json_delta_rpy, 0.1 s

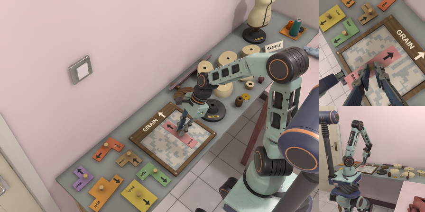R 417 7 105, 14 34 -93, 93 -37 0, 15. Base. Camera -30 687 1284, 40 -48 -78, -76 -65 0

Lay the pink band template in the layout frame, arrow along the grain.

{"arm": {"grip": 0.00}, "base": {"forward": 1.8, "left": 12.9, "turn_left": 0.0}}
